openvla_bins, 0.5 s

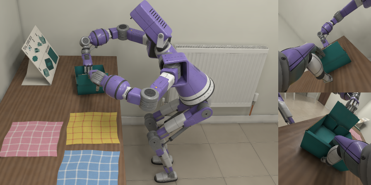R -350 -137 2087, -6 83 55, 25 55 -80, 4, tips 15 39 123, 21 57 125, 4 57 123, -13 58 121. L -261 -56 1765, -19 54 82, 28 83 -49, 77, tips 15 -1 124, 21 -93 125, 4 -93 126, -13 -93 122. Base. Camera 1051, 6 -84 -54

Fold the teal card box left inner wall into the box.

128 128 128 128 128 128 0 128 128 128 128 128 128 128 128 128 128 128 128 119 107 156 130 130 131 205 128 128 128 128 128 128 127 129 127 128 128 128 128 128 128
